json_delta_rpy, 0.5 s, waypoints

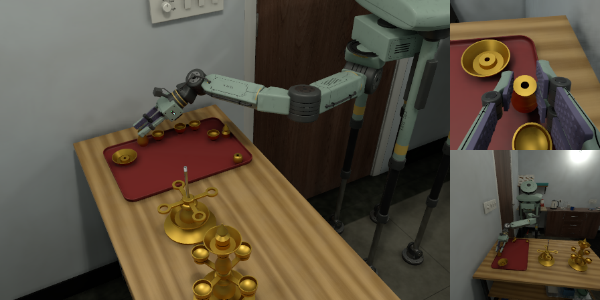R 986 -89 66, 83 2 -55, 2 -100 0, 25. Base. Camera 1104 1181 915, -24 -76 -60, -95 32 -2

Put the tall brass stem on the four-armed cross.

{"arm": {"position": {"x": -5.0, "y": 37.0, "z": 68.3}, "rotation": {"roll": -0.1, "pitch": 0.2, "yaw": 1.0}, "grip": 0.10}, "base": {"forward": 0.2, "left": -0.1, "turn_left": 0.0}}
